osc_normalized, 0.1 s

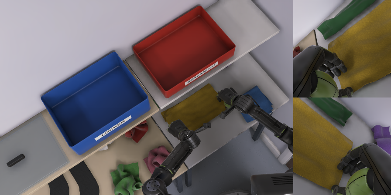R 542 -236 23, 1 -1 -100, 100 -1 1, 32, tips 15 23 124, 21 70 125, 4 70 125, -12 70 122, -27 72 109. L 543 19 23, 0 0 -100, -100 1 0, 31, tips 15 -24 124, 21 -70 126, 4 -70 125, -13 -71 122, -28 -72 109. Base. Camera 50 321 1932, 36 -13 -92, -55 -83 -10

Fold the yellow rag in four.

[0.001, 0.002, -0.002, 0.000, 0.000, 0.000, 0.34, 0.000, 0.000, 0.000, 0.000, 0.000, 0.000, 0.000, 0.000, 0.000, 0.000, 0.000, 0.000, 0.000, 0.000, 0.000, 0.000, 0.000, -0.003, 0.000, 0.000, 0.000, 0.35, 0.000, 0.000, 0.000, 0.000, 0.000, 0.000, 0.000, 0.000, 0.000, 0.000, 0.000, 0.000, 0.000, 0.000, 0.000, 0.000, 0.000, 0.000]
